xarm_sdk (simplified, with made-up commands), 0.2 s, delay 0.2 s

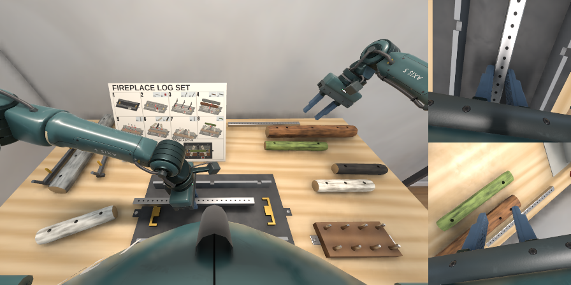R 580 -349 193, 7 41 -91, 30 86 41, 40. L 316 61 62, 1 -16 -99, -100 -1 0, 19. Base. Head 0 46. Camera 110 0 525, 70 0 -72, 0 -100 0
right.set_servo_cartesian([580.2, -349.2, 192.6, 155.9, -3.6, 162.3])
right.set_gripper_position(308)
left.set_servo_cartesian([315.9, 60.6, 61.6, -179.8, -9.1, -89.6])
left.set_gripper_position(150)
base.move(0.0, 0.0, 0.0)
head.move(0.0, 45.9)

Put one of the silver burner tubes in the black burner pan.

right.set_servo_cartesian([580.1, -349.0, 192.9, 155.9, -3.6, 162.3])
left.set_servo_cartesian([332.5, 5.8, 57.5, -179.5, -9.5, -89.7])
left.set_gripper_position(3)
base.move(-0.1, 0.0, 0.0)
head.move(-0.1, 45.8)
